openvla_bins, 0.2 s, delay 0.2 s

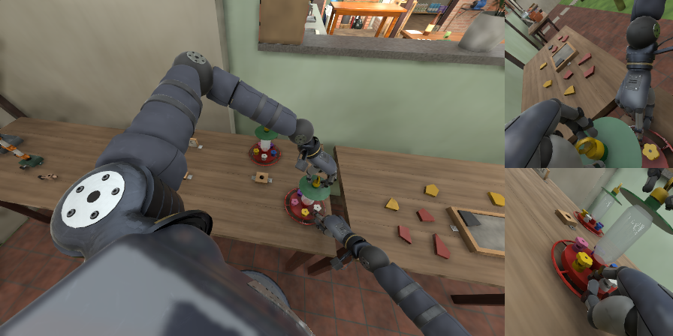R 283 246 698, -11 36 93, -32 -90 31, 0, tips 33 78 94, 29 110 121, 5 40 64, -10 38 58, -22 37 54. L 233 50 608, 0 61 79, -96 -22 16, 30, tips 15 -24 124, 24 -69 125, 6 -69 125, -10 -40 66, -22 -39 59. Base. Head 41 52. Camera 1508, 0 -62 -79

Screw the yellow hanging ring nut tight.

128 128 128 128 128 128 0 128 128 128 128 128 128 128 128 128 128 128 128 128 128 128 128 128 128 128 101 93 79 128 128 128 128 128 128 128 128 128 128 128 128 128 128 128 128 128 128 128 128
